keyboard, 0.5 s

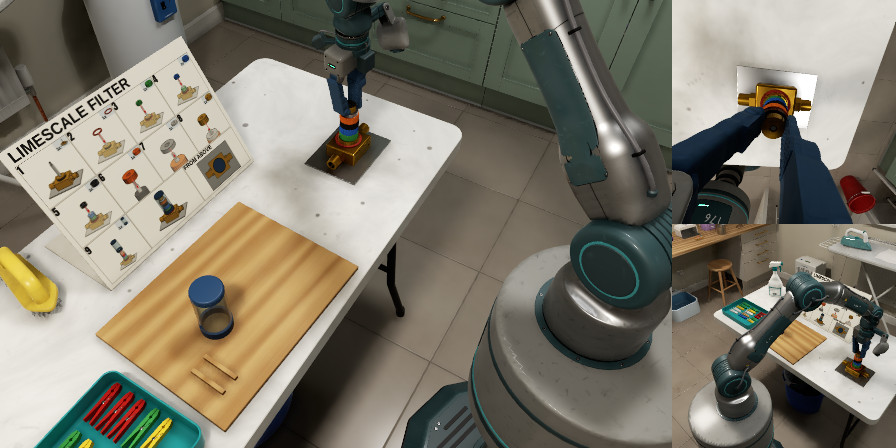R 34 739 973, 3 100 4, 66 -5 75, 25. Base. Camera 876, 0 76 65, 100 0 0

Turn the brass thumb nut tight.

> z10
